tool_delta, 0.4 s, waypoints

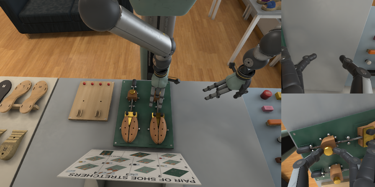R 78 712 501, 0 100 0, -22 0 -98, 25, tips 0 -22 145, 23 102 130, 0 21 146, -23 102 130. L 390 638 420, 0 100 0, 100 0 -4, 62, tips 0 41 145, 23 -102 129, 0 -39 146, -23 -102 129. Base. Camera 775, -2 82 57, 100 2 0

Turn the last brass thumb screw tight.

R500501499500500557483t500512496i500490509m500482494r500490508 L500501500500500501501t500500500i500500500m500501500r500501501 B500500500
